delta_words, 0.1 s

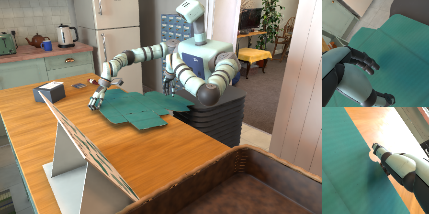R -310 512 1117, 4 100 4, -68 5 -73, 0, tips 54 80 67, 19 67 88, 4 71 93. L 43 478 1219, 9 98 -18, 44 -20 -88, 50, tips 13 -8 105, 18 -70 105, 3 -71 105. Base. Camera 522, -1 41 91, 100 1 0

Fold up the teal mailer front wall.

R right 0t500500500i500501500m500500500 L left 22 up 22 near 14 tipaway 1 open 1t500500500i500500500m500500500 B500500500
